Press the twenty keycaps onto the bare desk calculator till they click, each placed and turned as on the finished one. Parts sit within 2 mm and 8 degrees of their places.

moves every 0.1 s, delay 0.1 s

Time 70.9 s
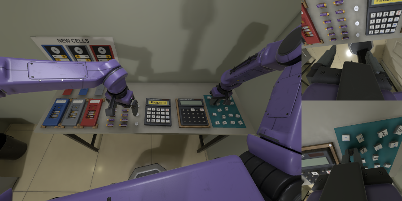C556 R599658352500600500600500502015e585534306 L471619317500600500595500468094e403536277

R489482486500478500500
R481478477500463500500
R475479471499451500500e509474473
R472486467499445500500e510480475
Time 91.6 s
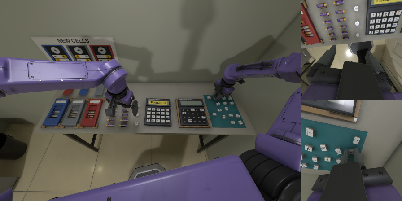C556 R606658362500600500465500594019e604546300 L471619317500600500595500468094e403536277

R483480483500531500500
R475477475499545500500
R471482470499555500500
R469490467499559500500
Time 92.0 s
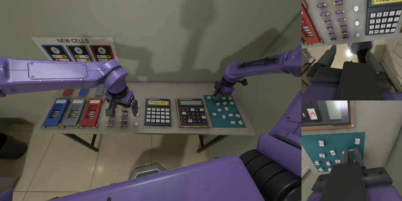C556 R601651357500600501496499600019e600536297 L471619317500600500595500468094e403536277

R469497467499560500500
R469500467499560500500
R470500468499560500500
R470500468500559500500
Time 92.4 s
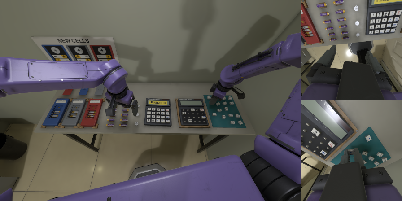C556 R590648346500600500562500578019e586525298 L471619317500600500595500468094e404536277

R471501470500555500500
R474503472500549500500
R481506479500538501500
R487508486500526501500
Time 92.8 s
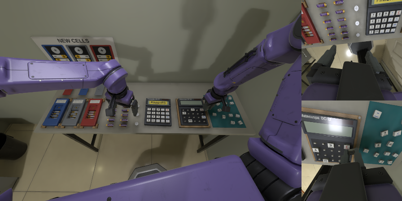C556 R580649336501600500598499522019e572519298 L471619317500600500595500468094e404536277

R493507493
R497506497499505500500
hold
hold
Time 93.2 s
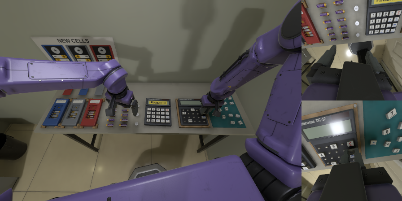C556 R576651332500600500600500499019e568520299 L471619317500600500595500468094e403536277

R500500500
hold
hold
R500503499
R500505499
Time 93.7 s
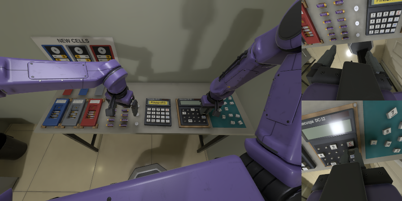C556 R577652332500600500600500499019e568520299 L471619317500600500595500468094e403536277

R500506499
hold
R500503500
hold
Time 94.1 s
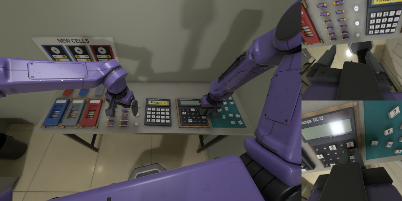C556 R577653332500600500600500499019e568521300 L471619317500600500595500468094e403536277

hold
hold
R500500500501500500510
R500500500501500500508
hold
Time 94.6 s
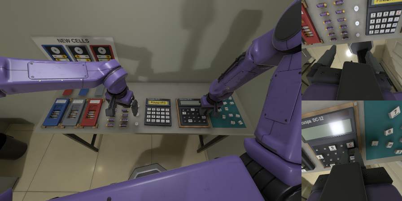C556 R577654332500600500600500499021e568521301 L471619317500600500595500468094e403536277

hold
hold
R501497499
R503495500
R510495500500501499500
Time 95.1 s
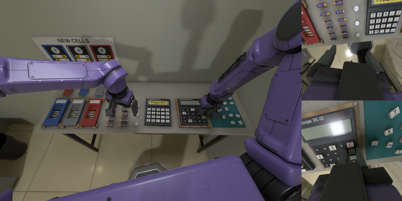C556 R577653332500600500600500499027e568521300 L471619317500600500595500468094e403536277

R515498501499501498500
R514501501
R509504501
R504507500500500499500
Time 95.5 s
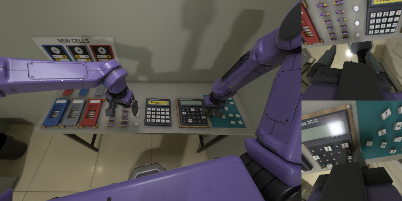C556 R581653332502600500600498498027e569521300 L471619317500600500595500468094e403536277

R501509500
R500508499
hold
hold
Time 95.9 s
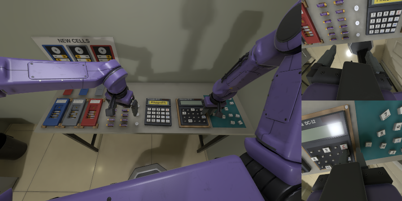C556 R582654333502600500600498498027e570522302 L471619318500600500595500468094e404536278

hold
R501500499
R502494499
R508487499500501499500
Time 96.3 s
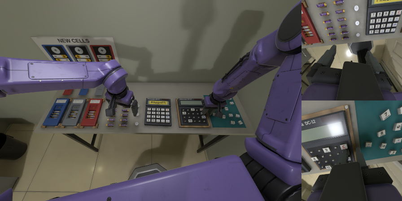C556 R582654332502600500600498498027e570522301 L471619317500600500595500468094e404536277

R516483499500503500500
R533486498500506500500
R549493498500510501500
R560499499500512501500
